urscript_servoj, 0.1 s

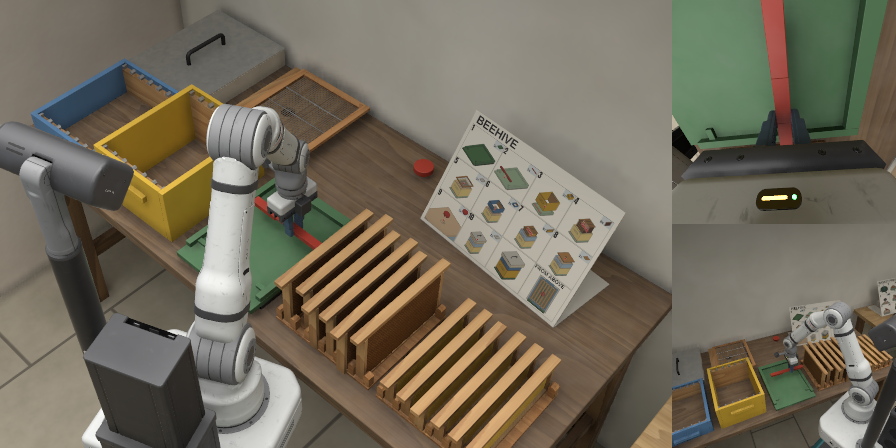R joints -7 23 119 0 37 -60, 506 56 70, 0 0 -100, 93 -38 1, 19. Torso joints 349. Base. Camera -724 -548 1552, 63 26 -73, 38 -93 0
servoj([-0.1281, 0.4075, 2.0792, -0.0081, 0.6505, -1.0507])
rq_move(211)
set_torso([0.349])
set_base([0.000, 0.000, 0.0000])

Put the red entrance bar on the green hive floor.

servoj([-0.2083, 0.3322, 2.2101, 0.0062, 0.5971, -0.9907])
rq_move(252)
set_base([0.000, 0.000, -0.0001])
